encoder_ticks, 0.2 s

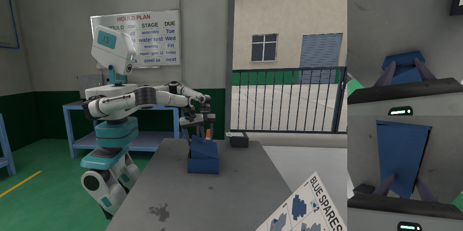R joints 104 18 -108 88 -81 61 -25, 524 0 116, 18 22 -96, -98 -3 -19, 75. L joints 98 26 -110 71 -64 66 -52, 567 103 90, 1 -29 -96, 100 0 1, 69. Torso joints 318. Base. Camera 610 -1092 544, -19 95 -23, 98 19 -4
3226,2248,814,3045,1125,2742,1768,75,3165,2345,800,2852,1319,2802,1454,69,318,0,0,2048

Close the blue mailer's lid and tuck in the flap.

3223,2256,805,3082,1113,2732,1797,74,3156,2337,793,2845,1315,2802,1451,70,317,0,0,2048
